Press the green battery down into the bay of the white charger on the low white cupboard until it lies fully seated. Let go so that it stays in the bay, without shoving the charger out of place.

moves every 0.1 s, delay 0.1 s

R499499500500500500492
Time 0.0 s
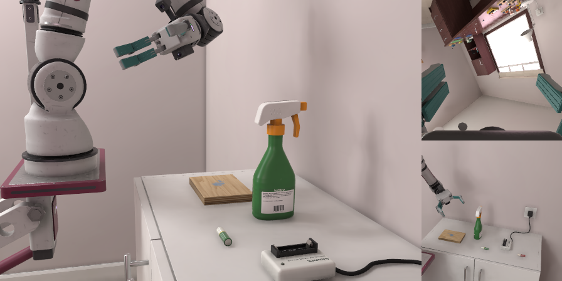C511 R467495454455519413579463451120e435419503

R501502498500501495500
R503508494500501488483
R506515490500503479500
R509521488501504471491
R511526486502506465500
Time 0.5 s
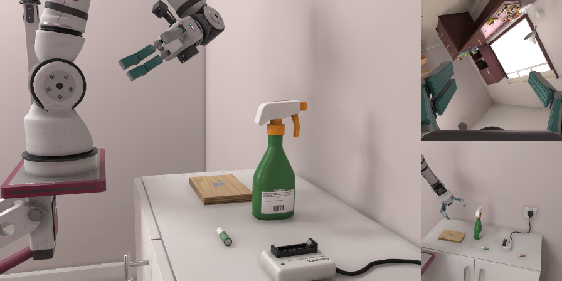C511 R470501451459533415563443448094e434419502

R512528485502509461491
R513528485503511461500
R513528486504512460492
R513527487505514460500
R514527488506517460492
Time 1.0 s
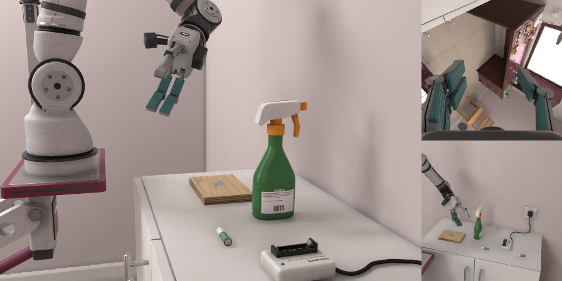C511 R478518443476562426497423436077e431418498

R514526488508519462500
R514525489509520462491
R514524490510522462500
R514523490512523463492
R514522489514524466500
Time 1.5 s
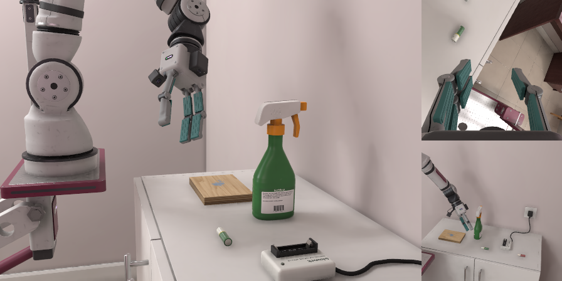C511 R486532438501583444428461442050e430418494

R515522489516525468492
R514520487516521476500
R511515485515513489500
R510512483514509496500
R510512484515508498500e522509475
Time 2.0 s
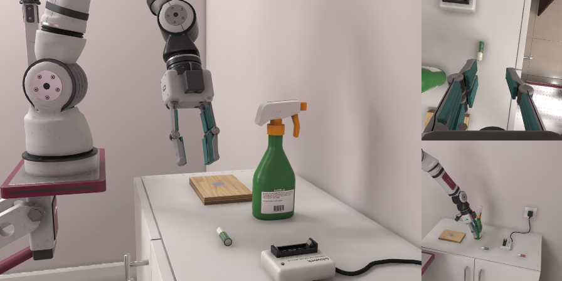C511 R494543431513593466405502467042e440421488

R510515483517505502500e526513469
R511518480519503506500e530518460
R509517482517501507500
R507514486514500506500
R504509492509500504500
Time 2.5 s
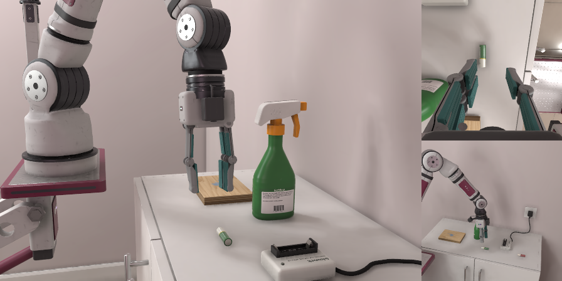C511 R500551422502600495404501474042e454430470

R502505494506500502500
R500501498
R499499499
hold
hold
hold
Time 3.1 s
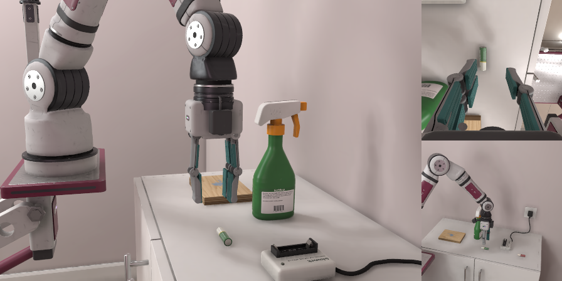C511 R501553420500600500404500474042e457432466

hold
hold
R498497501
hold
R499497500
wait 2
R503505502500501500494
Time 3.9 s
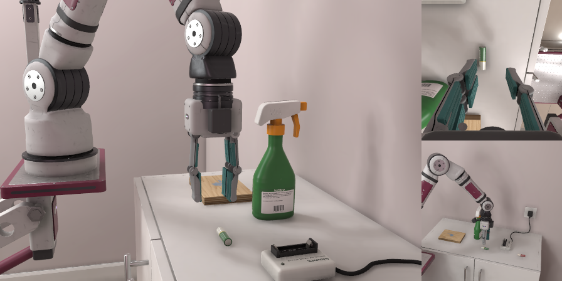C511 R501553420500600500404500474042e456432467

R508513503
R510522503500501500500
R509526502500502500500
R505526502
R502521502
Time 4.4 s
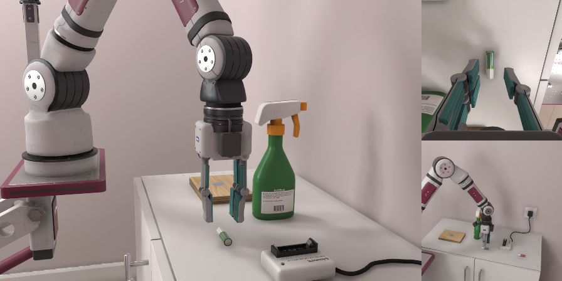C511 R505565421500600500403500476036e465438463

R500514501
R500509500500500500495
R499505500
R499502500
hold
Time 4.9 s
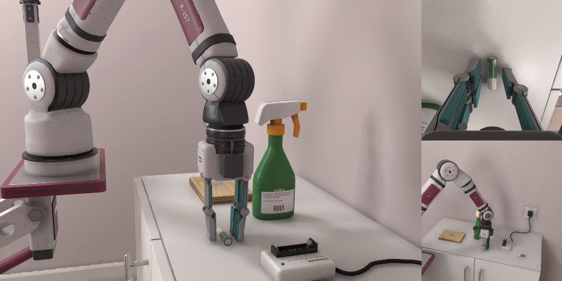C511 R505570422500600500403500476031e468441461

hold
R499498501500500499469
hold
R499498500
hold
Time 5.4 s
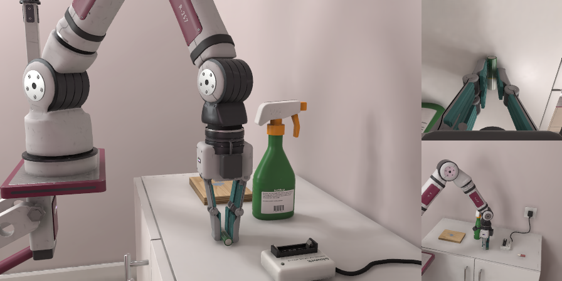C511 R505570422500600500403500476013e467441461

hold
hold
R499490500500498500500
R500481499500495500500
R502473497499487500500
R505471494500478501500
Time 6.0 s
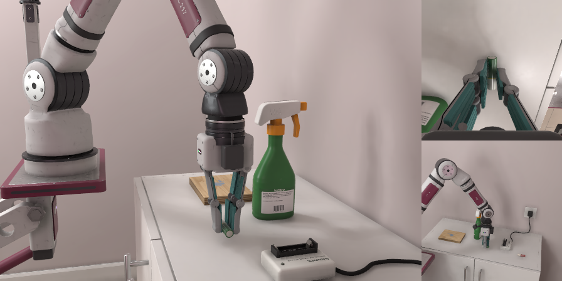C511 R506566421500600500404500471013e465439462

R509471490500470501500
R512475488500466500500
R514481485500465500500
R516486482500464500500
R517491482500464500500
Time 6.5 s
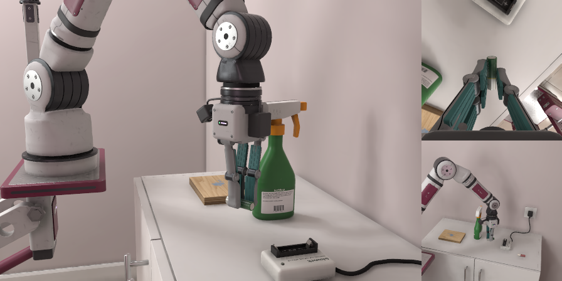C511 R513553414500600500443500418013e460438458

R518493481500464500500
R519497480500464500500
R519500480500465500500
R518503481500468500500
R516505483499473499500
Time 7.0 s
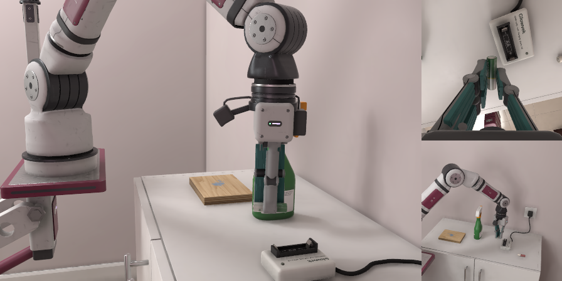C511 R523552404499600501499501400013e463444449

R514507486499479499500
R510507489500485500500
R507507493500492500500
R503505496500497499500
R501501499
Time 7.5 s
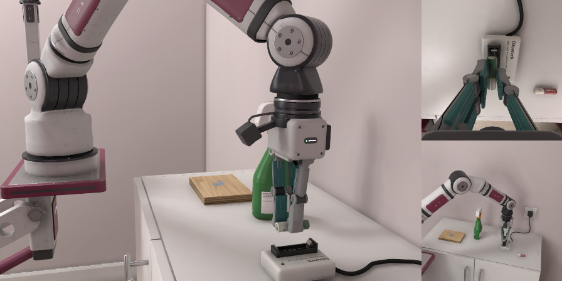C511 R530557398500600500529500404013e467453441

hold
R499498501499500500500
hold
hold
R499501500499501504500
